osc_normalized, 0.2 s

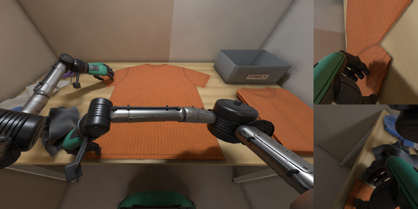R 311 235 21, 0 2 -100, 1 100 2, 40, tips 15 19 124, 21 74 125, 4 75 125, -12 75 122, -28 77 109. L 762 320 19, 57 8 -82, -23 97 -6, 40, tips 15 -19 124, 21 -74 125, 4 -74 125, -12 -75 122, -27 -77 109. Base. Head 0 34. Camera 187 0 402, 67 0 -74, 0 -100 0

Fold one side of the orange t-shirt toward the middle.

[0.001, -0.005, -0.018, 0.000, 0.000, 0.000, 0.15, 0.000, 0.000, 0.000, 0.000, 0.000, 0.000, 0.000, 0.000, 0.000, 0.000, 0.000, 0.000, 0.000, 0.000, 0.000, 0.003, 0.001, -0.014, 0.000, 0.000, 0.000, 0.17, 0.000, 0.000, 0.000, 0.000, 0.000, 0.000, 0.000, 0.000, 0.000, 0.000, 0.000, 0.000, 0.000, 0.000, 0.000, 0.000, 0.000, 0.000, 0.000, 0.000]
